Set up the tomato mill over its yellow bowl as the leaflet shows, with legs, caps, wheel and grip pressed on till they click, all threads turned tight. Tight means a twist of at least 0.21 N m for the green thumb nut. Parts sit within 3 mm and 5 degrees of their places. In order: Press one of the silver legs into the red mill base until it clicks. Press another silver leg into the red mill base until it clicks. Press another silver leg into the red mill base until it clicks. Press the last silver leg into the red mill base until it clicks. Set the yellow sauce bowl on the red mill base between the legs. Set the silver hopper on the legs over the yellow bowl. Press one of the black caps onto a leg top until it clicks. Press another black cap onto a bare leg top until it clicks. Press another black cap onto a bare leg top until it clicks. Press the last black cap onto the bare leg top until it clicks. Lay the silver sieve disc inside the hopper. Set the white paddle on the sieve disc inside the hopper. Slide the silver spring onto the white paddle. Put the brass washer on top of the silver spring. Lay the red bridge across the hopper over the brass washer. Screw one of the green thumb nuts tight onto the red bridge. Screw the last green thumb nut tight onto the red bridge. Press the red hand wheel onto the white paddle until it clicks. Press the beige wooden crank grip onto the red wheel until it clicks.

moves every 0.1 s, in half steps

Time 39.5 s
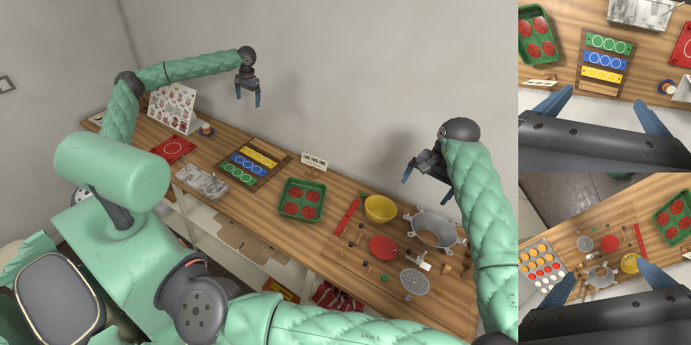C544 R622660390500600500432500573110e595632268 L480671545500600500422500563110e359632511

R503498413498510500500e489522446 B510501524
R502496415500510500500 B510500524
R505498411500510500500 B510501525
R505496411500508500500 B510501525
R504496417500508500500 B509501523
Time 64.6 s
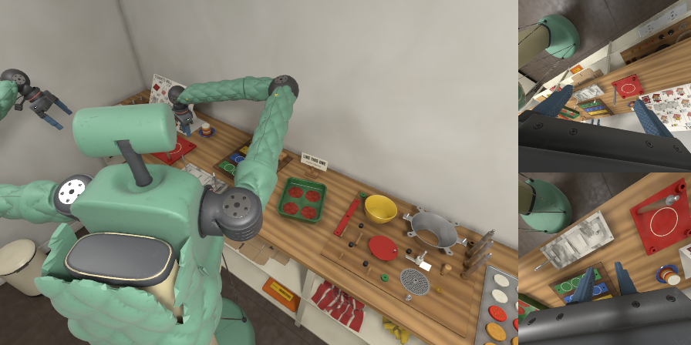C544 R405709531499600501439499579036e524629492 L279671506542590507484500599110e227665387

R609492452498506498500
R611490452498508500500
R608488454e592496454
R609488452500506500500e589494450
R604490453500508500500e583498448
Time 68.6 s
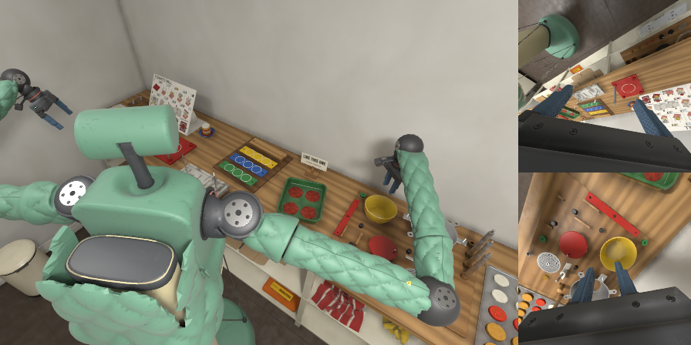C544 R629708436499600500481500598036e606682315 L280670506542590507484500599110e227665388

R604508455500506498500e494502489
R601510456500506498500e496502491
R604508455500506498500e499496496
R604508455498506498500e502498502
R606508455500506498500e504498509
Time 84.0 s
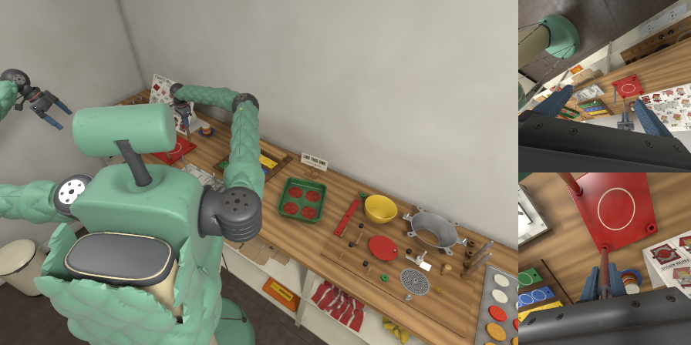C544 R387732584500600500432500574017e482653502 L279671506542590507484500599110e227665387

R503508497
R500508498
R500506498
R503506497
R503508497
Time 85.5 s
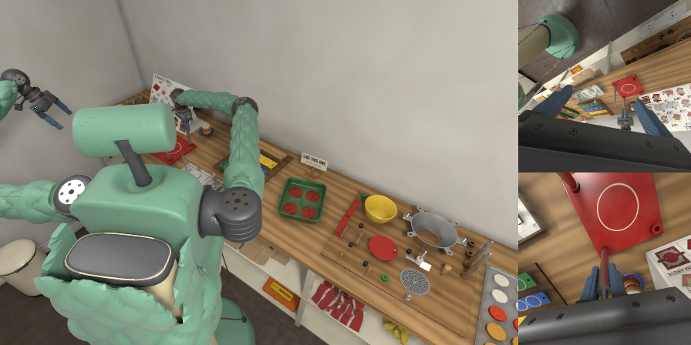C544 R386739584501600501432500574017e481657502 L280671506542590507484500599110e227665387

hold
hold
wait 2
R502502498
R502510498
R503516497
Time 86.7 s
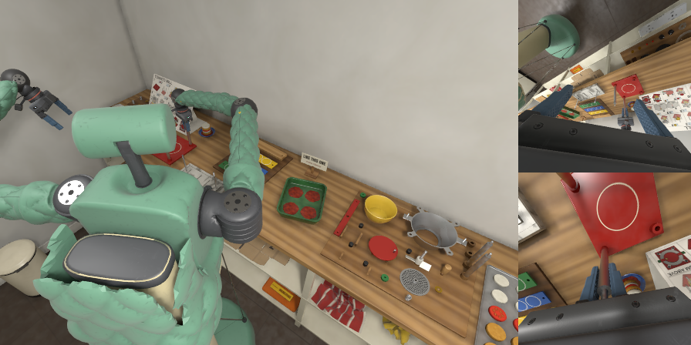C544 R387740584501600500433500574017e480658502 L280671506542590507484500599110e227665388

R501510496
R501500496500500500519
R501498496
hold
hold
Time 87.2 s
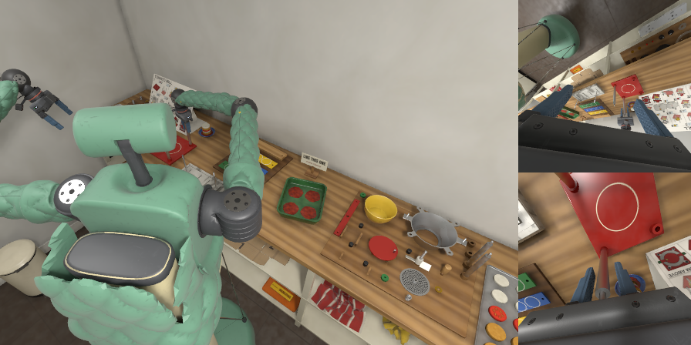C544 R386741585501600500432500574036e481658502 L279671507542590507484500599110e227665387

hold
hold
hold
hold
hold
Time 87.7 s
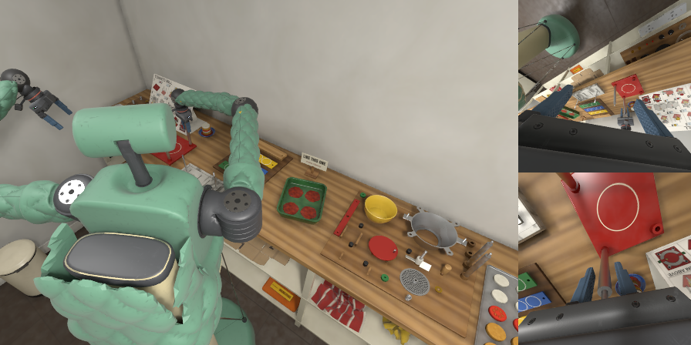C544 R386740584501600500432500574036e481657502 L279671506542590507484500599110e227665387

R502482498
R503462497
R503438497
R501420496
R501402496
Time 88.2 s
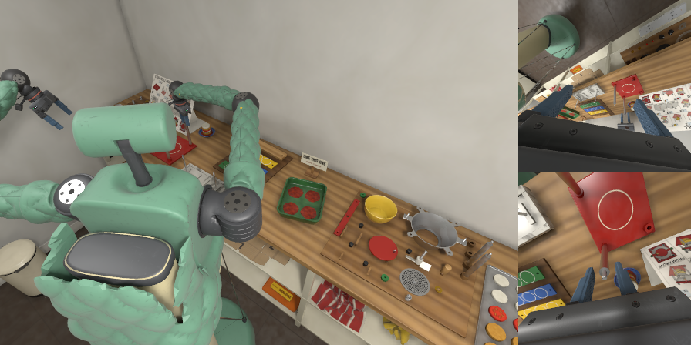C544 R386726584501600500433500574036e482651502 L280671506542590507484500599110e227665387

R510396492
R538416475500502500500
R570448458500504500500
R591472446500504502500e592478489
R599484440500504502500e595480486
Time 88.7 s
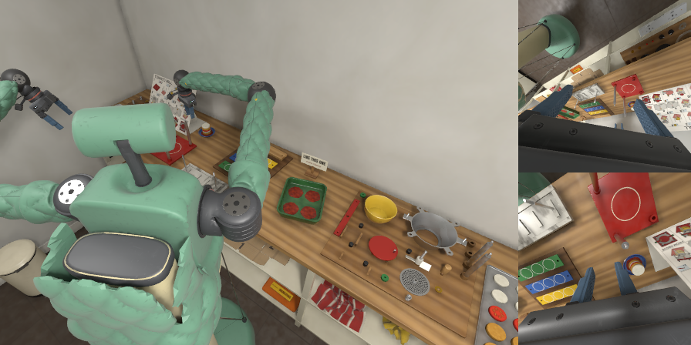C544 R401710575500600501434499575036e500639499 L280671506542590507484500599110e227665387

R599490438498506500500
R595490439498506500500
R595490439498506500500
R599490440498506500500
R599492438498506500500e587490466
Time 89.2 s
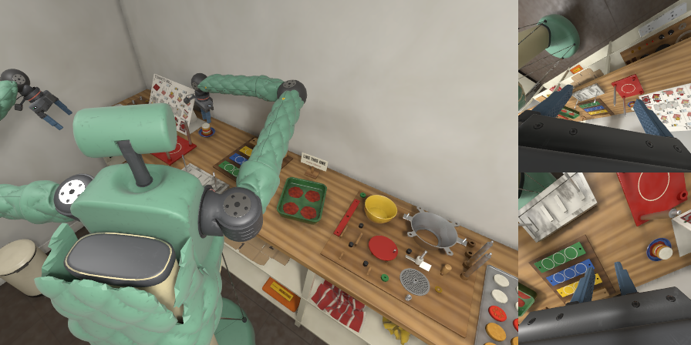C544 R426708560500600501438500579036e529633491 L279671506542590507484500599110e227666387

R599492438
R601490438500504500500
R599492440500506500500
R597492439498506500500
R599492438498506500500e579498447
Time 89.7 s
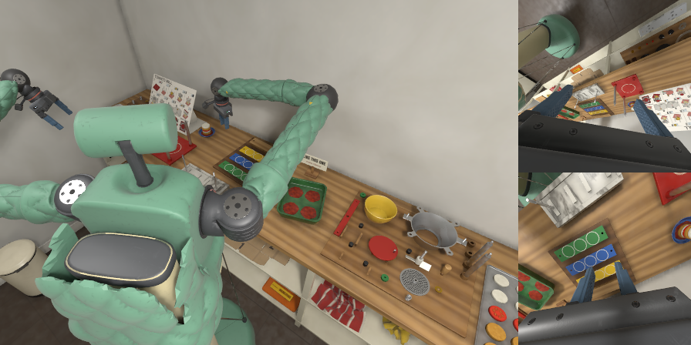C544 R452706544500600501442500582036e556631477 L280671506542590507484500599110e227665387

R597492439498506500500e575496445
R597492439500506500500e576502441
R597494439500506500500e575504436
R599496440
R599496440498504500500
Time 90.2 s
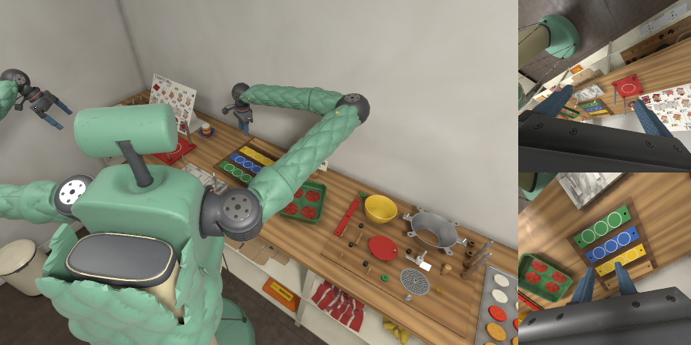C544 R475705530500600501446499584036e579630458 L280671506542590507484500599110e227665387

R597498441498506500500
R597500441498506500500e563516426
R597500439500506500500e563512417
R597498439500506500500e559516415
R597500437500506500500e556522412
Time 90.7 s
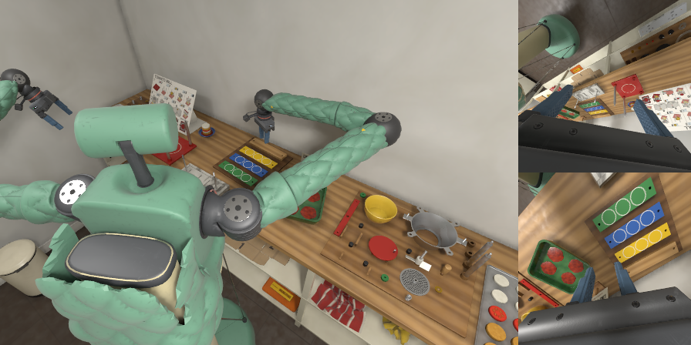C544 R503705513500600501451499587036e598634433 L280671506542590507484500599110e227665387

R597500437498504500500e552526409
R599500440498504500500e549526406
R599500440500506500500e543530403
R597500439500506500500e540530400
R597502439500506500500e534532399
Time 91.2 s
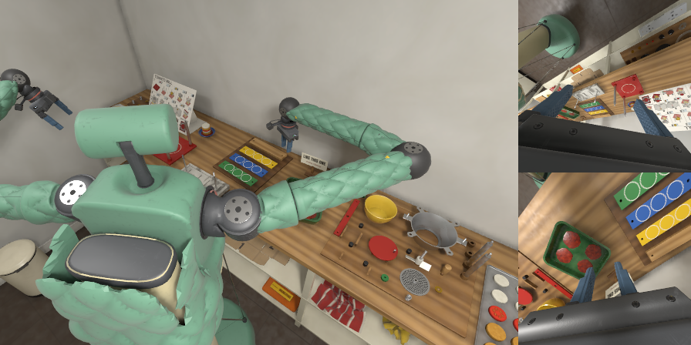C544 R526706498500600500455499589036e612642404 L280671506542590507484500599110e227665387

R597500441500506498500
R599500440498506498500
R597500439498504500500
R597500439500504500500
R599500440500506500500
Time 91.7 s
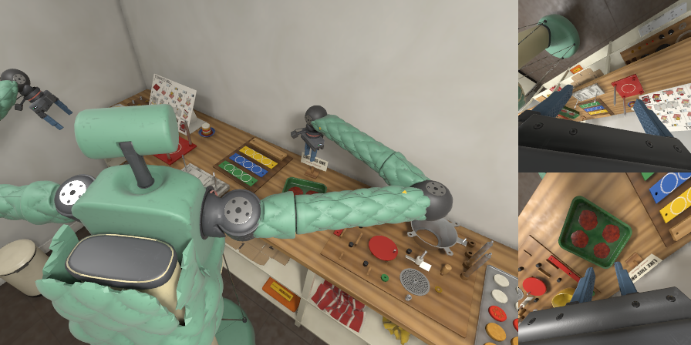C544 R554706481500600501459499591036e618654375 L280671506542590507484500599110e227665388

R597502439500506500500
R597502439498506500500
R597500439498506500500
R597500441500506498500e489538418
R597500441e486544421
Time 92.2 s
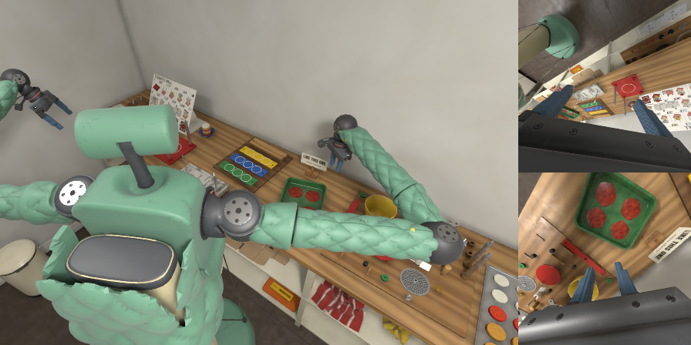C544 R580707465500600500464500593036e617665347 L280671506542590507484500599110e227665388

R595500441500504500500
R595500439500506500500
R597502439498506500500
R597500439498506498500e482532443
R594500443500506498500e481534447
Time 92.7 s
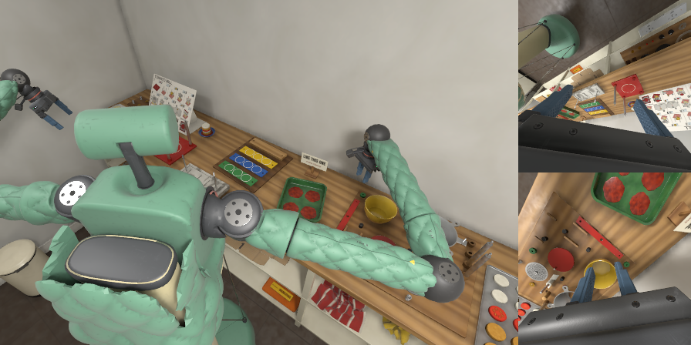C544 R606708450500600500469500595036e612675328 L280671506542590507484500599110e227665388

R595500441500506500500e480530449
R595500441500504500500e482520459
R595502441500504498500e483516464
R597504439500506498500e483514464
R595504441500506500500e486510470
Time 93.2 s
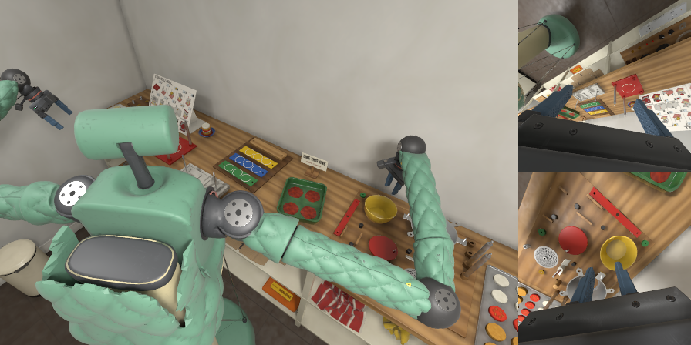C544 R631709434500600501473499596036e606682315 L280670506542590507484500599110e227665388

R597506439498506500500e489508477
R595508439498506498500e490510481
R592510442500504498500e491506484
R595510441500504498500e493504486
R593510440500506500500e496498491
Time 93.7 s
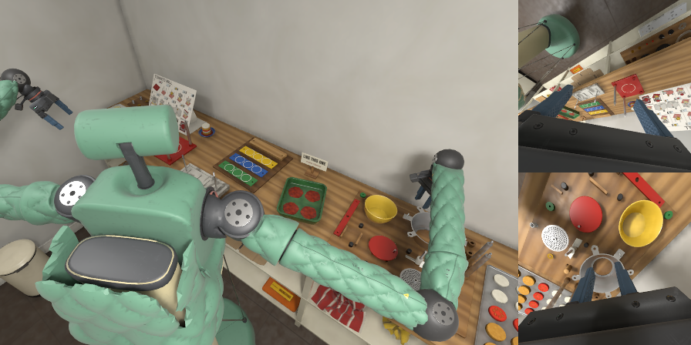C544 R654711420499600500477500597036e603685309 L280670506542591507484500599110e227665388

R595510439500506500500e497496493
R595508441500506498500e500494498
R595508441500506498500e503498505
R594508443498506498500e506494510
R594508443498504498500e508488512
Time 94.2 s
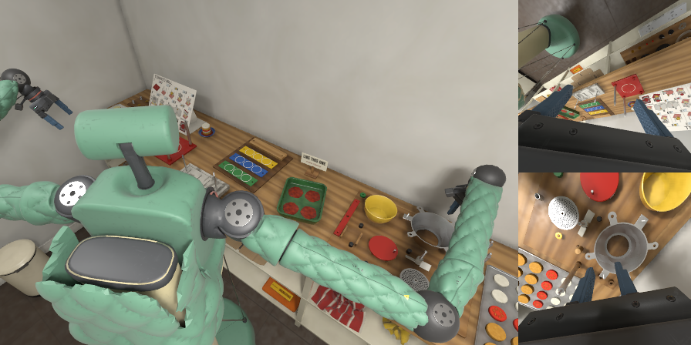C544 R682715403499600500483500599036e603684308 L280670506542591507484500599110e227665388

R595508441500504498500e511488517
R595508441500506498500e512488521
R592508442500506498500e515484526
R578506451500504498500e515482526
R564504461498504498500e513484525
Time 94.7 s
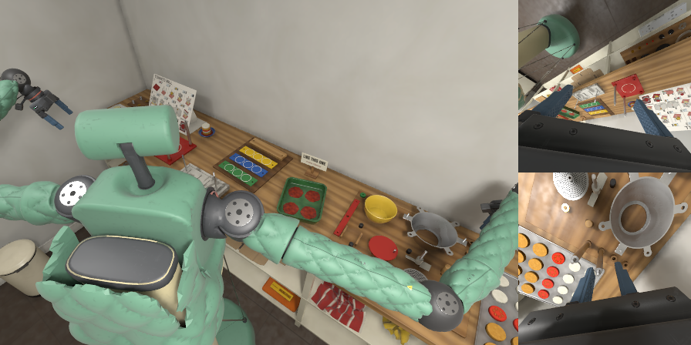C544 R704718389499600501487499599036e606681313 L280670506542591507484500599110e227665388

R543500472e510490521
R524498485e509494516
R510496492
hold
hold
hold
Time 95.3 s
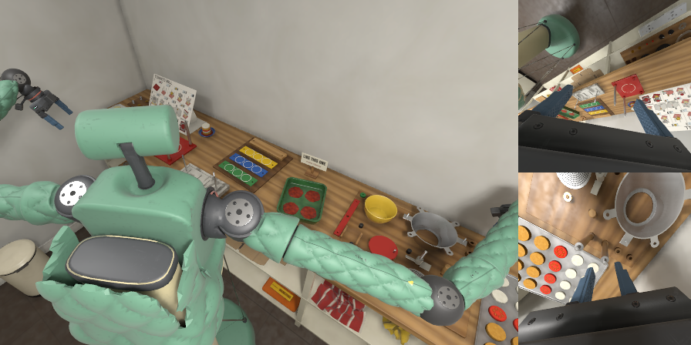C544 R711719385500600500488500599036e607679316 L280670506542591507484500599110e227665388

hold
hold
R496496499
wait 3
R496508499
R496522499
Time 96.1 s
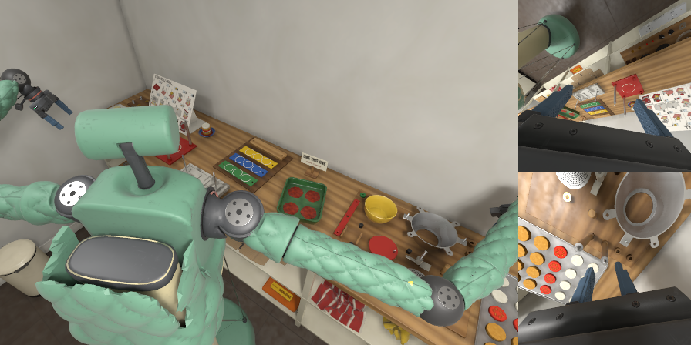C544 R710720386500600500488500599036e607679315 L280670506542591507484500599110e227665388

R498538498
R498548498e498510500
R498550500e498514502
R498550500e498512502
R498548500e500506502
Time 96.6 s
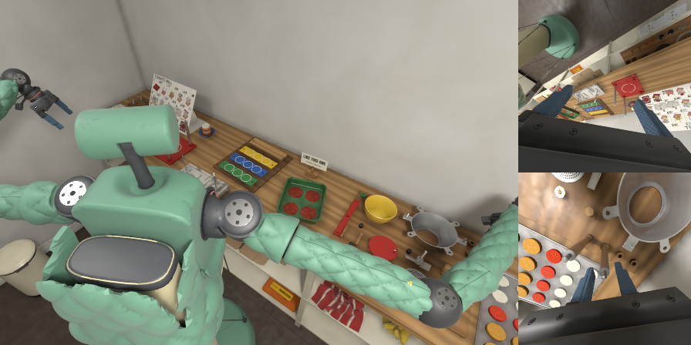C544 R711732386500600500488500599036e607682315 L280670506542591507484500599110e227665388

R497546497e500508502
R497532497
R498520500
hold
hold
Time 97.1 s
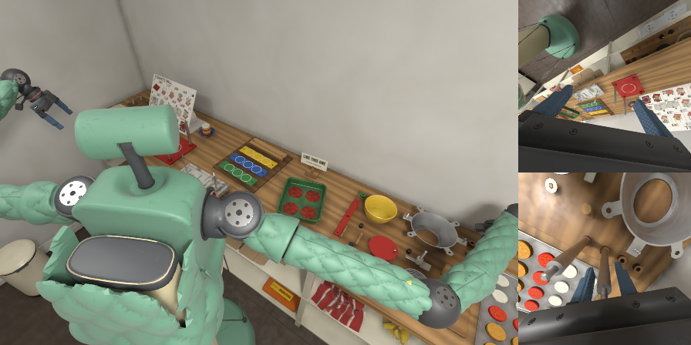C544 R711741386500600500488500599036e606683315 L280670506542591507484500599110e227665388

R497496497
R497496497502500500464
hold
hold
hold
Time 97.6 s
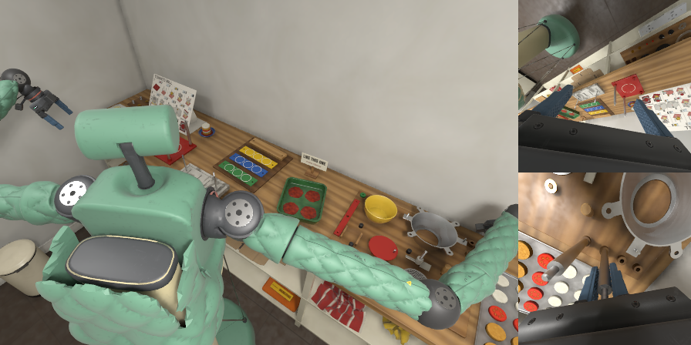C544 R710741385500600501488499599020e606683315 L280670506542591507484500599110e227665388

hold
hold
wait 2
R498478498
R498458498
R498434500e502492502
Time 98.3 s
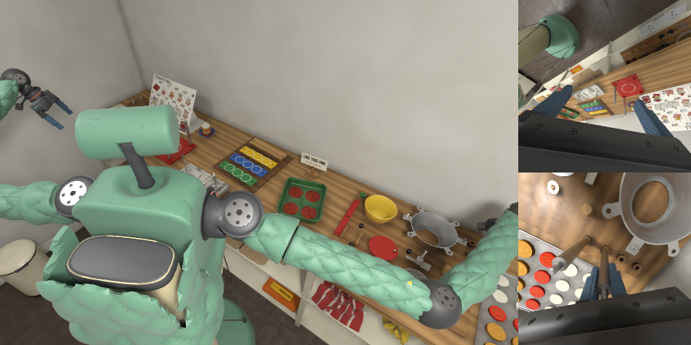C544 R711738385500600501488499599017e606682315 L280670506542591507484500599110e227665388

R496412499e505490505
R496396499e508484510
R498390498e508480512
R498392500e509482516
R498406498
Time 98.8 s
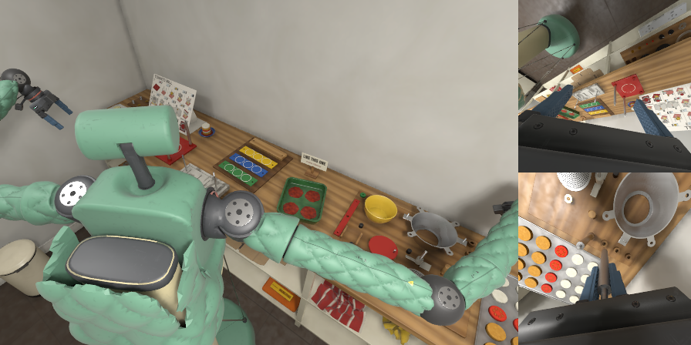C544 R710713386500600501488499599017e607679316 L280670506542591507484500599110e227665388

R498426498e506472510
R497448497e505466503
R497472497
hold
hold
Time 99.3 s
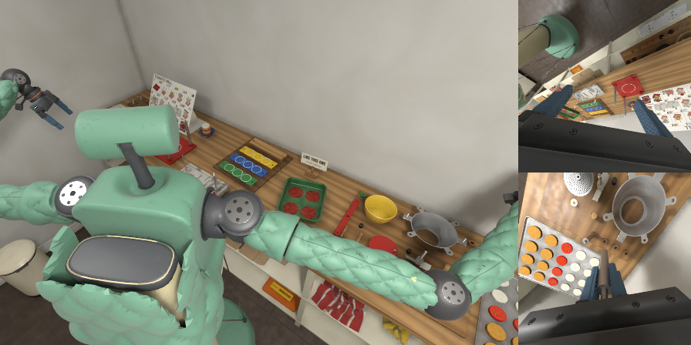C544 R710701385500600501488499599017e608673317 L280670506542591507484500599110e227665388

hold
hold
B500501500
B504507499
B511519497
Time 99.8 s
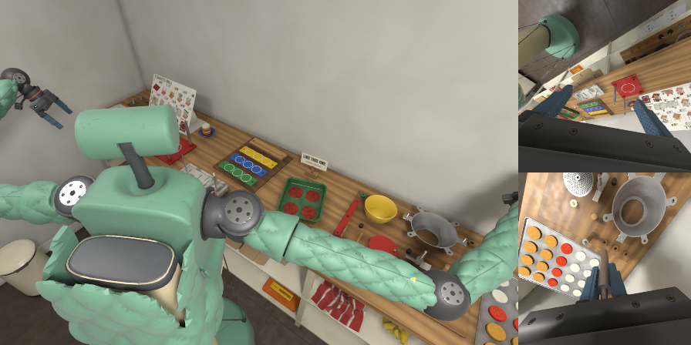C544 R709702386499600501488499599017e607673317 L279669507542591507484500599110e226665389

B519532494
R488486508 B525542493
B528548492
B528549492
B526545493
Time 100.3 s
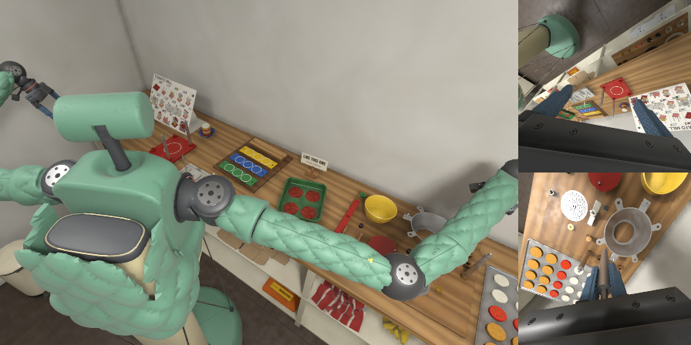C544 R687700396500600500491500600017e586673328 L260672529543590505487501599110e208665409

B522538494
B515525496
B507512498
hold
hold
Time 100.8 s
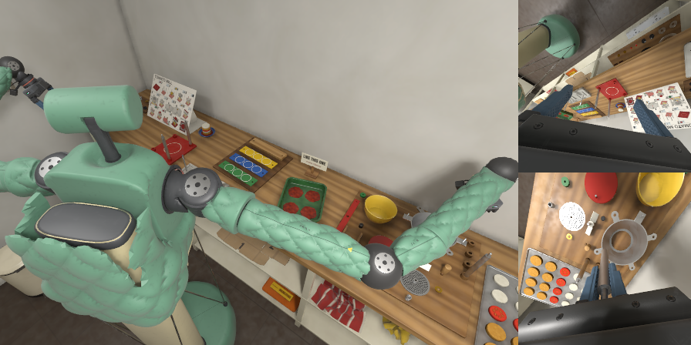C544 R680701399500600500492500600017e576673334 L255670536542590505488500599110e198665420

hold
hold
hold
hold
hold
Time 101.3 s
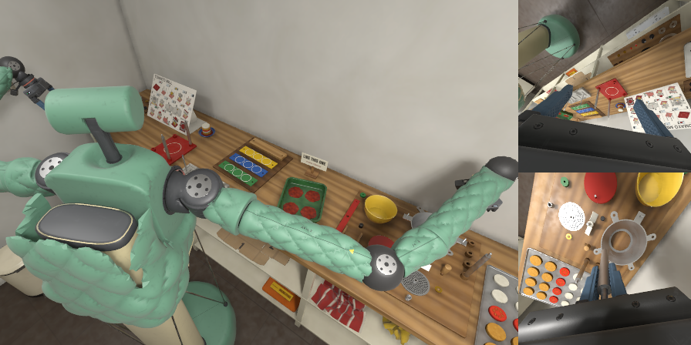C544 R680701399500600500492500600017e576673334 L255671536542590505488500599110e198665420

hold
hold
hold
R482494506e498488491
R464492515500498500500e492486480
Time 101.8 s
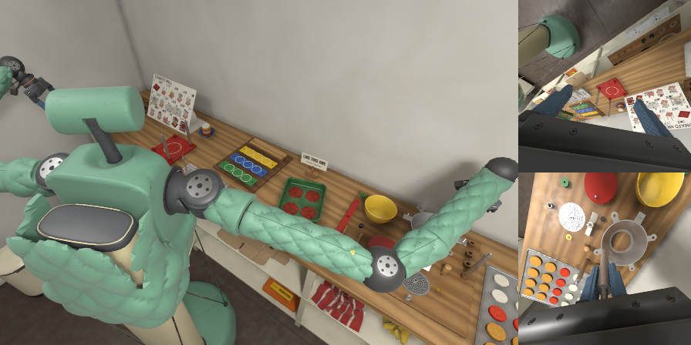C544 R679702399500600500492500600017e575673333 L255670536542591505488500599110e198665420

R442490524e489492473
R425488533500496500500e486502470
R412490540500494500500e484512470
R402490548502494500500e482514470
R395490551502496500500e484512472
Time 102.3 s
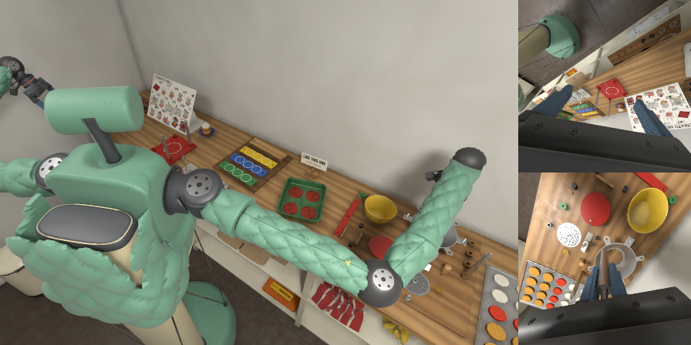C544 R657700410501600500488500599017e571674324 L255670536542591505488500599110e198665420

R393488549502496502500e486514479
R393488549500494502500e491512486
R395488549500494502500e494506490
R393490551500494502500e495506493
R395488549502494502500e497504495
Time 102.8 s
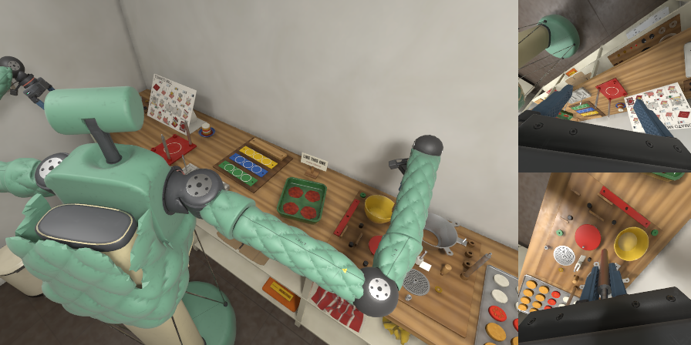C544 R630698424500600500483500599017e568676319 L255670536542591505488500599110e198665420

R393490549502494500500e501506504
R396490547500496500500e504504509
R393490551500496502500e508498512
R395490551502494502500e509496514
R397490549502494500500e512498521
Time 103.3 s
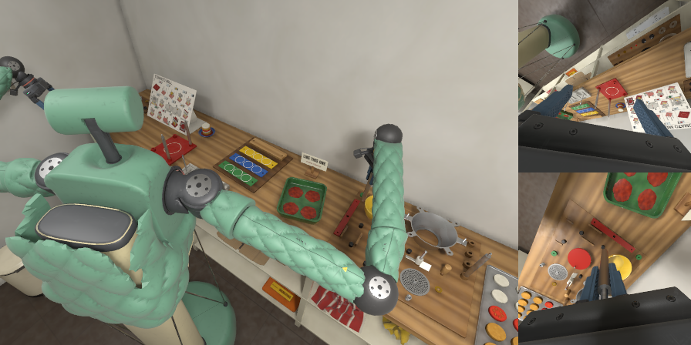C544 R602696437500600500478500598017e568677320 L255670536542591505488500599110e198665420

R397488549500494500500e516496528
R397490549500494502500e520494533
R395490549500494502500e522488540
R398490547e524486542
R395490549502494500500e525484553
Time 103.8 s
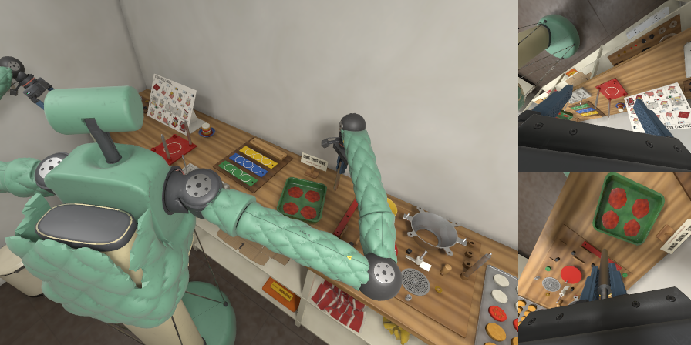C544 R575694451500600500474500597017e573675328 L255671536542591505488500599110e198665420

R397490549502494502500e527482555
R397490549500494502500e530476562
R395490551500494500500e532474570
R395490549500494500500e532474581
R398490547500496502500e530474586
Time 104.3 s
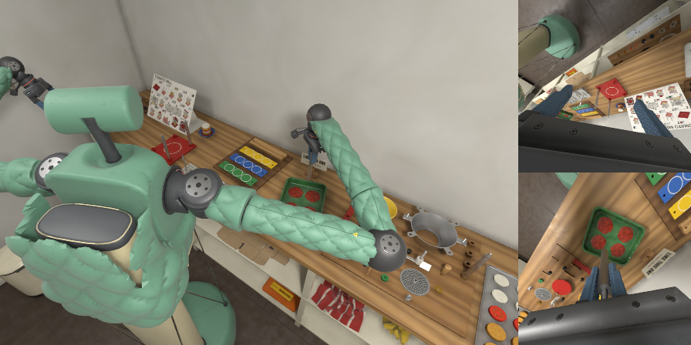C544 R547693464500600500469500595017e580669345 L255671536542591505488500599110e198665420

R397490549502496502500
R397490549502494500500
R397490549500494500500
R400490548500494502500
R399490550502494502500
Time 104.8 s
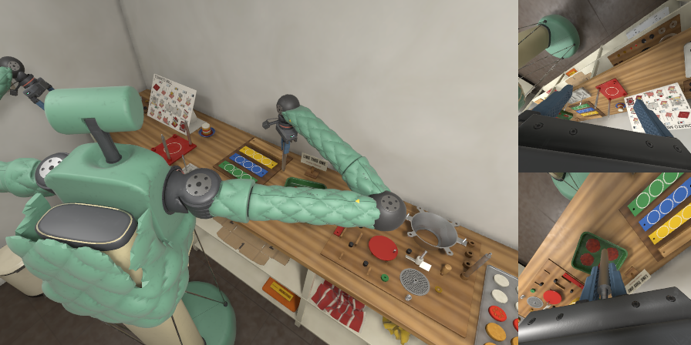C544 R520691478500600500464500593017e587660371 L255671536542591505488500599110e198665420

R397490549502494500500
R398490547500494500500e502456631
R398490547e493450636
R400490548502496500500
R398492547502494500500
